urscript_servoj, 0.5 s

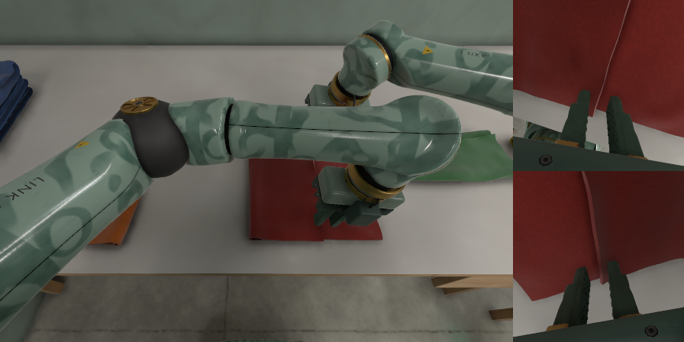R joints 100 38 -91 97 -122 84 35, 587 -138 840, 19 19 -96, -4 98 19, 20. L joints 92 -17 -86 84 131 -136 152, 373 -126 841, 0 19 -98, 0 -98 -19, 19. Torso joints 204. Base. Head 0 54. Camera 201 0 1226, 58 0 -81, 0 -100 0
servoj([1.7493, 0.6620, -1.5924, 1.6933, -2.1365, 1.4705, 0.6050]) # right
rq_move(208) # right
servoj([1.6141, -0.2979, -1.5051, 1.4670, 2.2781, -2.3760, 2.6492]) # left
rq_move(210) # left
set_torso([0.204])
set_base([0.000, 0.000, 0.0000])
set_head([-0.0015, 0.9478])

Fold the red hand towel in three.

servoj([1.7763, 0.6489, -1.6164, 1.6820, -2.1485, 1.5124, 0.5983]) # right
servoj([1.6092, -0.2925, -1.4897, 1.4785, 2.2374, -2.3380, 2.6236]) # left
set_base([0.000, 0.000, 0.0001])
set_head([-0.0015, 0.9499])
